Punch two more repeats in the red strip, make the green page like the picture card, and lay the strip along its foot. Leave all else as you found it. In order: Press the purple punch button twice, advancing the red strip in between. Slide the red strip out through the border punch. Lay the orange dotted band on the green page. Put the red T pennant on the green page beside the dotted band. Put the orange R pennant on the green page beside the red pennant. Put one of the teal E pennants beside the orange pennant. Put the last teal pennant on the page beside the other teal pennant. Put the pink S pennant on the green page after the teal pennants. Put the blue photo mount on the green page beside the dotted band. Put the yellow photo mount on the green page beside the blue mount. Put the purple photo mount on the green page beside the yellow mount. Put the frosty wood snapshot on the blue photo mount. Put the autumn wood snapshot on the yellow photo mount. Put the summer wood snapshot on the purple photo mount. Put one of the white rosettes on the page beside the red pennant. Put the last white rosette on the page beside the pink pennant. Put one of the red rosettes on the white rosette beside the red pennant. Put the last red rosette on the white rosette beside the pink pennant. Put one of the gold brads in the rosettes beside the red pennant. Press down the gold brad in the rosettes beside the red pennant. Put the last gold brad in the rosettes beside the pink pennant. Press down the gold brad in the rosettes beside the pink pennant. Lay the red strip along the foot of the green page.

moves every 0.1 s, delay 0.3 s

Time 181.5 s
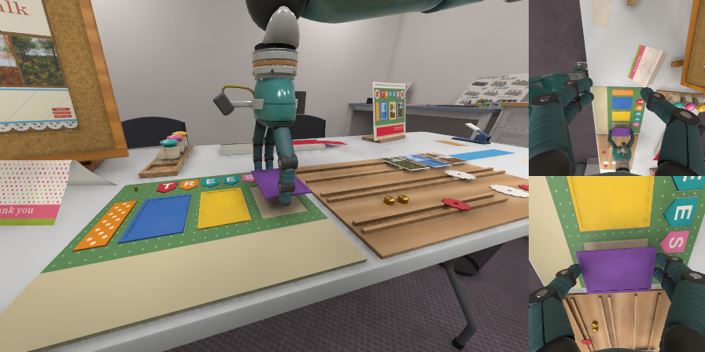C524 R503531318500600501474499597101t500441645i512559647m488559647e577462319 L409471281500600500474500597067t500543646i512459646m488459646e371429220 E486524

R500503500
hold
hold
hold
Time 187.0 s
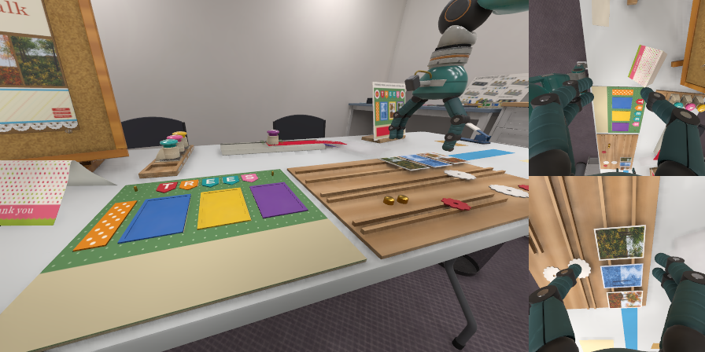C524 R597522358499600501474499597103t500440646i512560646m488560647e621451288 L409471281500600500474500597067t500543646i512459646m488459646e371429220 E486524

R504513502
R501509501
R500506500
R500504500
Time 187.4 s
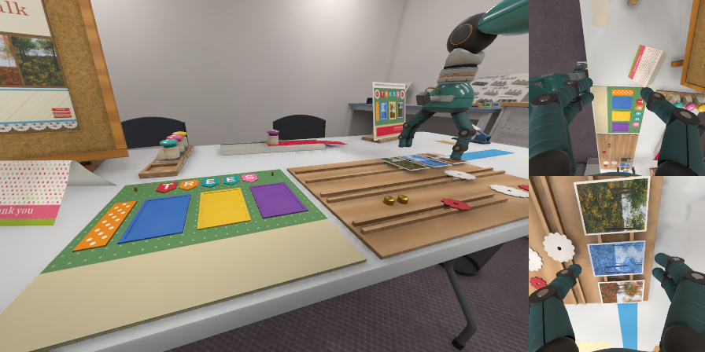C524 R607529363500600500474500597103t500440646i512560646m488560647e620454291 L409471281500600500474500597067t500543646i512459646m488459646e371429220 E486524

hold
hold
hold
hold
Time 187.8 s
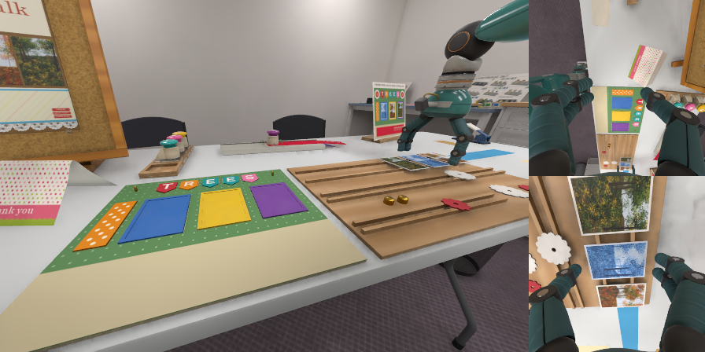C524 R607532363500600501474499597103t500440646i512560646m488560647e620455291 L409471281500600500474500597067t500543646i512459646m488459646e371429220 E486524

hold
R500501500
R499503500
R499505500
R500506500
R500506500
R500506500501500501500
